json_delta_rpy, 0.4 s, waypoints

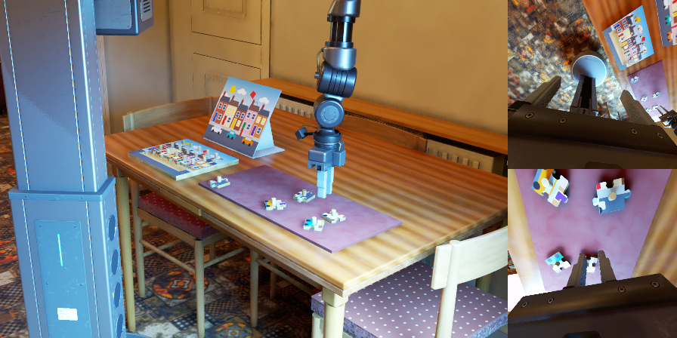R 36 -610 842, 0 0 -100, 86 -50 0, 22. L 315 27 1257, 0 0 -100, 0 -100 0, 110. Base. Camera -1392 -494 1420, 94 4 -34, 5 -100 1

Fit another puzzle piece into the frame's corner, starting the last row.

{"right": {"position": {"x": -37.4, "y": -21.9, "z": -13.2}, "rotation": {"roll": 0.0, "pitch": 0.1, "yaw": -0.7}}, "left": {"position": {"x": 0.3, "y": 0.2, "z": -0.1}}, "base": {"forward": 0.0, "left": -0.2, "turn_left": 0.0}}
